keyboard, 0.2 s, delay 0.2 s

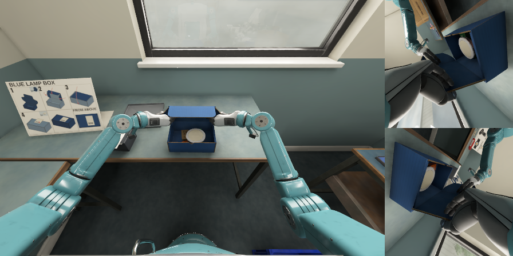R 110 399 477, -22 33 92, -96 7 -26, 18, tips 15 30 122, 21 60 123, 4 66 124. L -115 398 479, 20 30 93, -97 -7 23, 14, tips 14 -32 122, 21 -59 123, 5 -64 123. Base. Head 0 46. Camera 578, 0 72 69, 100 0 0

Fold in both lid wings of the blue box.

R> a8 w2 i1 e7 j1 x12 L> d7 w1 i1 q7 l1 x14
